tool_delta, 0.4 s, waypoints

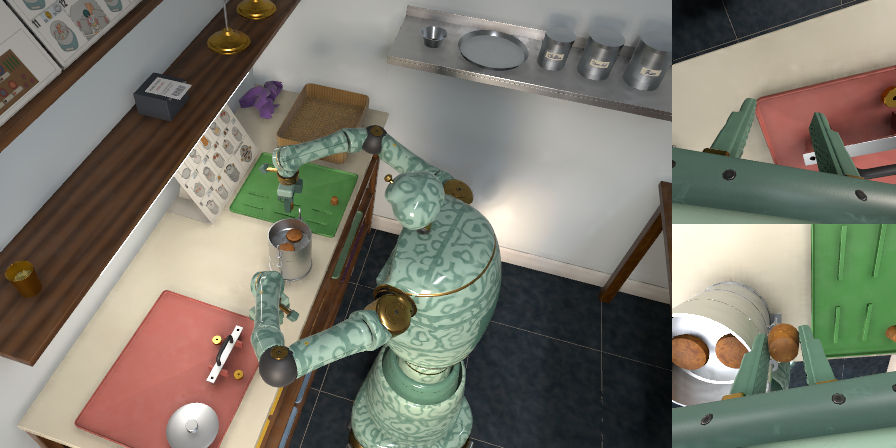R -106 1375 1282, 0 100 0, 16 0 99, 29. L -139 1465 871, 0 100 -1, -73 -1 -69, 54. Base. Camera 1556, 3 75 66, 100 -4 0

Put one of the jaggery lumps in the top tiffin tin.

R516414486500500518495 L500500500500500500500 B500500500
